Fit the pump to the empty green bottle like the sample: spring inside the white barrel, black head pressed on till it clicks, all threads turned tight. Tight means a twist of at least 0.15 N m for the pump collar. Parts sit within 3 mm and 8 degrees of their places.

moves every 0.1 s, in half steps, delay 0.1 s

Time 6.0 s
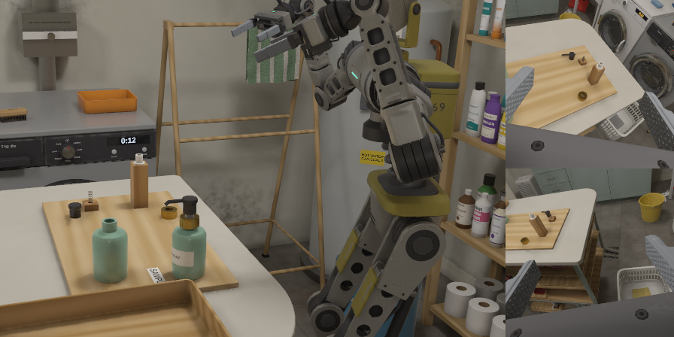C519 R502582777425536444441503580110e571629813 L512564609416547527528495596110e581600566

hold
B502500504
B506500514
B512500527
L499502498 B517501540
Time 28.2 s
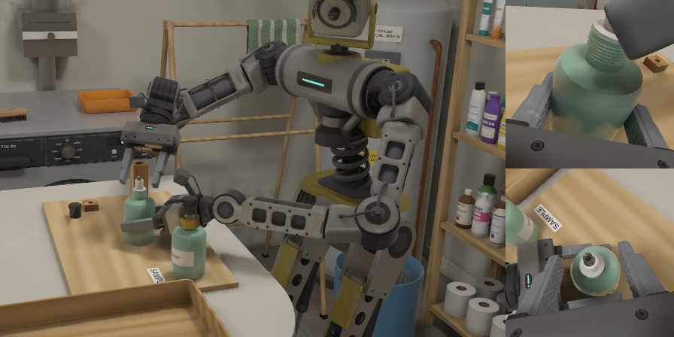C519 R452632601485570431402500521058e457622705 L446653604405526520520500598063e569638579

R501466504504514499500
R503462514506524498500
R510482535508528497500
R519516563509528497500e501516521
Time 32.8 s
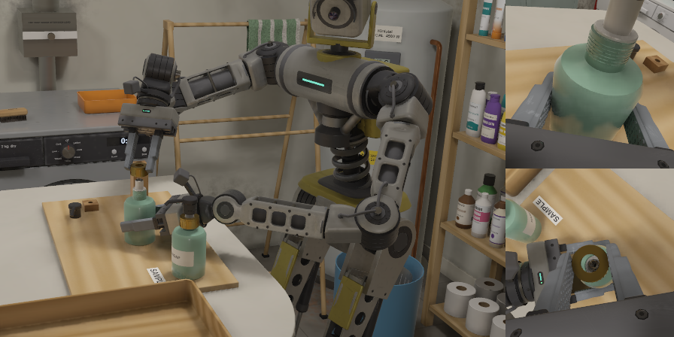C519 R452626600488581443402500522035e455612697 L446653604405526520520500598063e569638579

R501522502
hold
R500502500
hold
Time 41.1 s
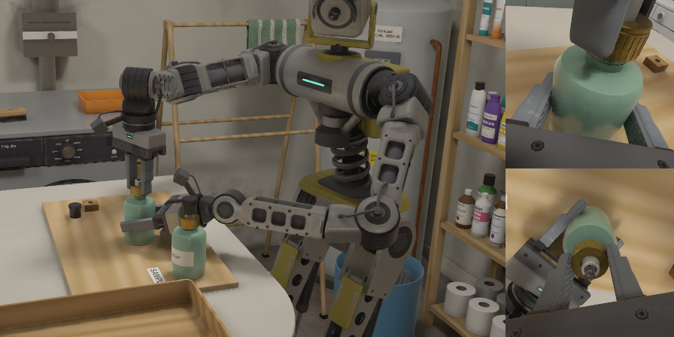C519 R452636602500600500435500576035e467596671 L446653604405526520520500598063e569638578

R498502501500618500500
R500502500500618500500
R501502502500618500500
R501502502500618500500
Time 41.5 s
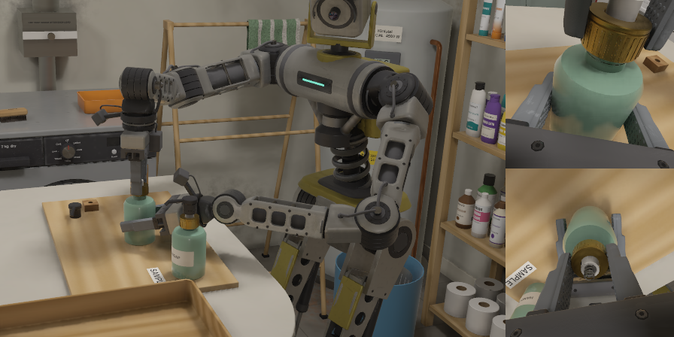C519 R452636602500600500518500598035e467597671 L446653604405526520520500598063e569638578

R501502502500618500500
R500502500500618500500
R500502500500618500500
R500502500500592500500
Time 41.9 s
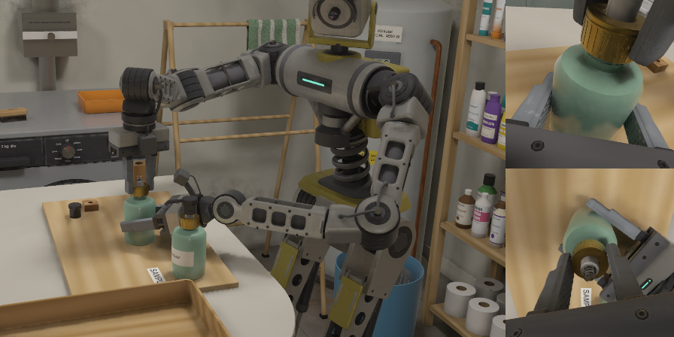C519 R453636603500600500588500547035e468599671 L446653604405525520520500598063e569638579

R500502500500544500500
R500502500500512500500
hold
hold
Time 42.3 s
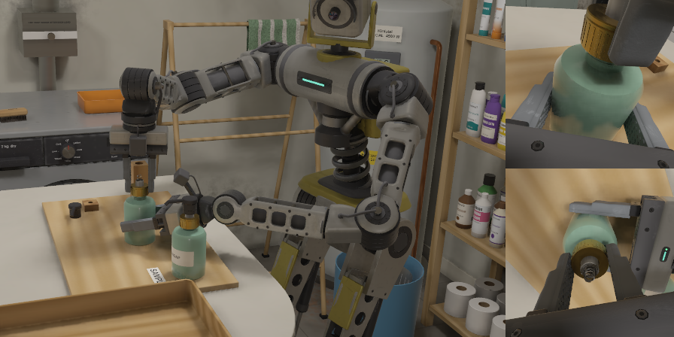C519 R453636603500600500600500507035e468600670 L446653604405525520520500598063e569638579

R500502500500498500510
R500502500500498500508
R500500500
hold
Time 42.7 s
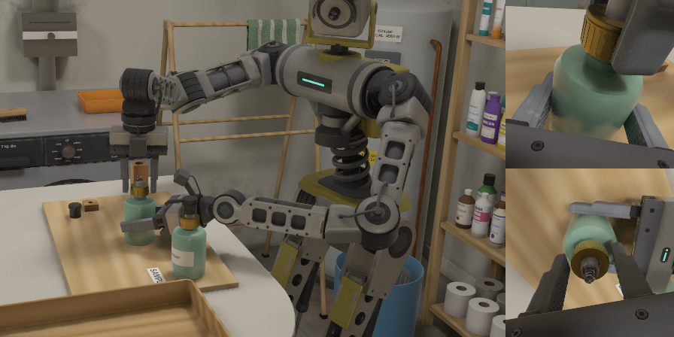C519 R453636603500600500600500507043e468600670 L446653604405525520520500598063e569638579

R500498500500474500500e502502499
R500498500500426500500
R500500500500392500500
R497500499500384500500
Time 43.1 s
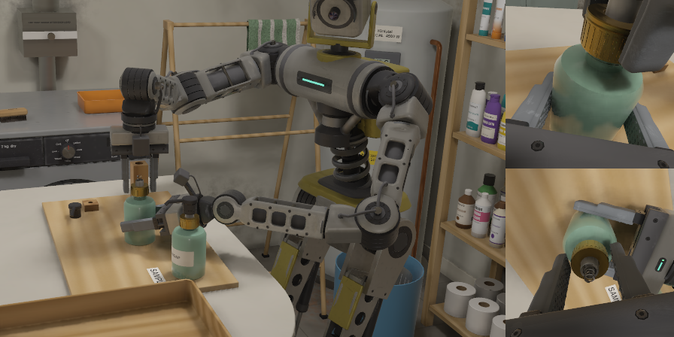C519 R453636603500600500595500533043e468600670 L446653604405525520520500598063e569638579

R497500499500382500500
R499500498500382500500
R500500500500382500500
R500500500500382500500
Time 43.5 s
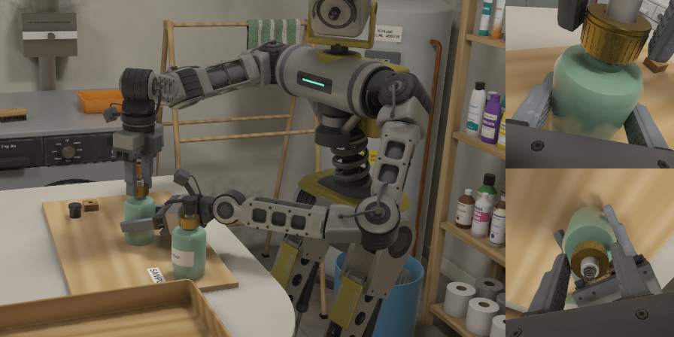C519 R452636602500600501534500594043e468597671 L446653604405525520520500598063e569638579

R500500500499382498500
R501500497499382498500e500496500
R501500497500382500500
R502500499498382501500
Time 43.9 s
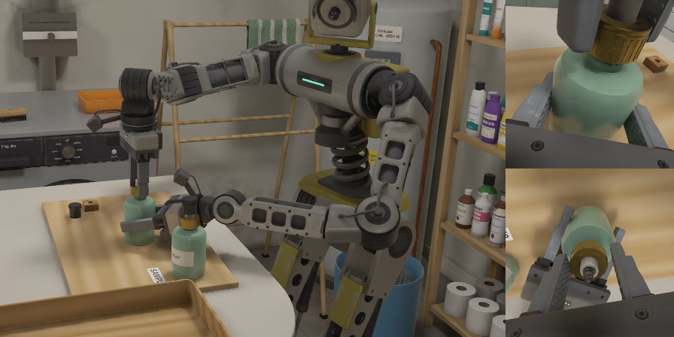C519 R452636602500600500448500585043e467596671 L446653604405525520520500598063e569638579

R500500500498382501500
R500500500500382500500
R500500500500382500500
R500500500500382500500
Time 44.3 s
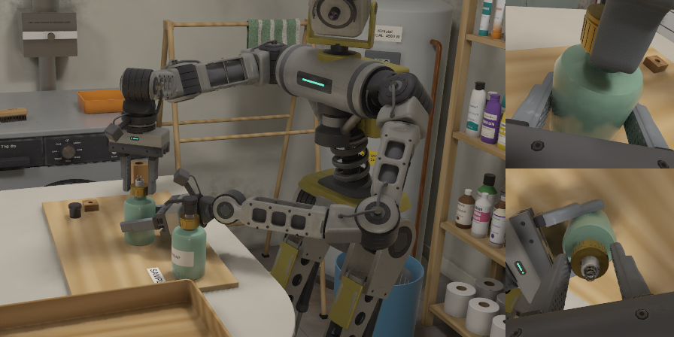C519 R453636602500600500401500512043e466594672 L446653604405525520520500598063e569638579

R500500500500382500500
R500500500500382500500e500500500
R501500502500382500500
R501500502500382500500
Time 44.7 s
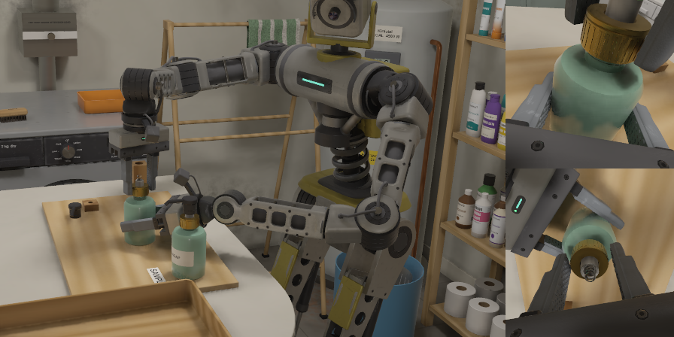C519 R453636602500600500428500430043e466593672 L446653604405525520520500598063e569638579

R500498500500382500500
R500500500500382500500
R500500500500382500500
R500500500500382500500
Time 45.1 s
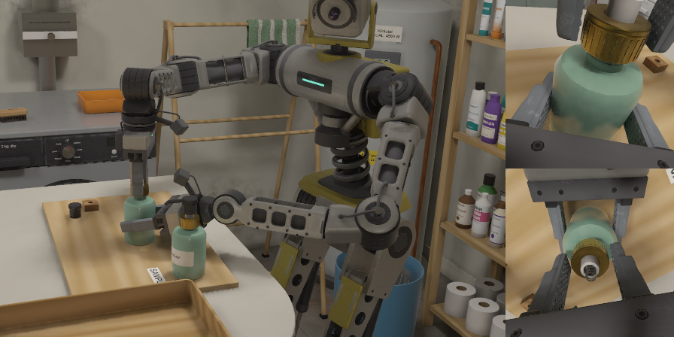C519 R453636602500600500510500400043e465592673 L446653604405525520520500598063e569638579

R499500498500382500500
R500500500500382500500
R500500500500408500500
R498500501500456500500
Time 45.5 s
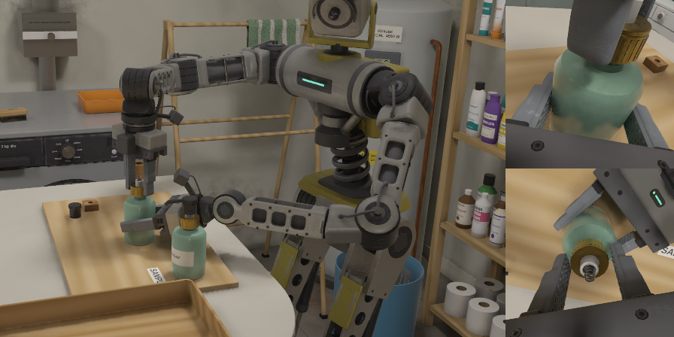C519 R453636602500600500584500446043e465591673 L446653604405525520520500598063e569638579

hold
hold
R500500500500500500488
hold
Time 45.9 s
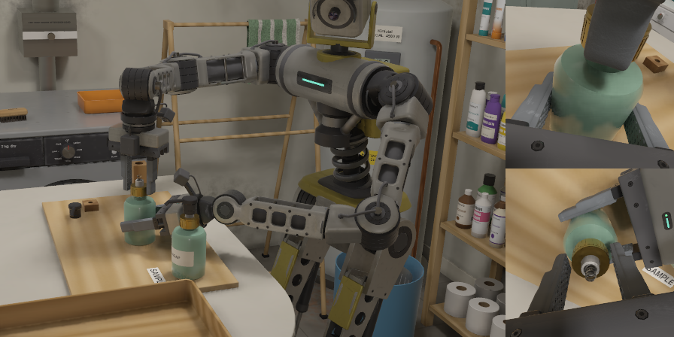C519 R453636602500600500593500463043e465590673 L446653604405525520520500598063e569638579

hold
hold
R500500500501510502500
R500500500501552502493
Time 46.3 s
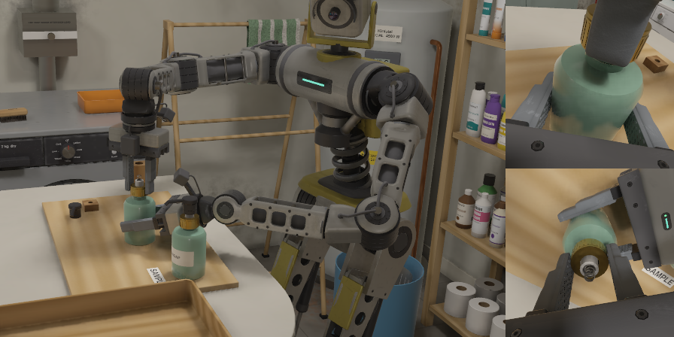C519 R453636602500600500593500462035e465590673 L446653604405526520520500598063e569638579

R500502500500594500504e502510499
R500500500500612500500
R500502500500618500500
R500502500500618500500
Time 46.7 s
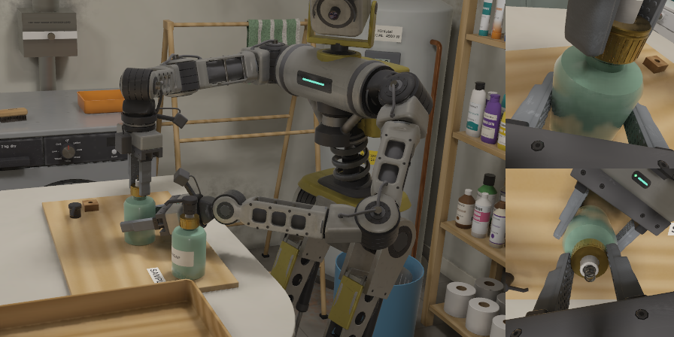C519 R453636602500600500547500412035e466592672 L446653604405525520520500598063e569638579

R500500500500618500500
R500500500500618500500
R500500500500618500500
R500502500500618500500
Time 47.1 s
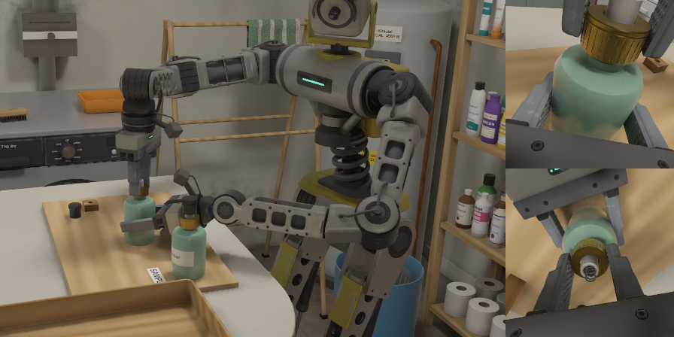C519 R453636602500600500460500408035e466592672 L446653604405525520520500598063e569638579

R500502500500618500500e503514497
R500500500500618500500
R500500500500618500500
R500500500500618500500
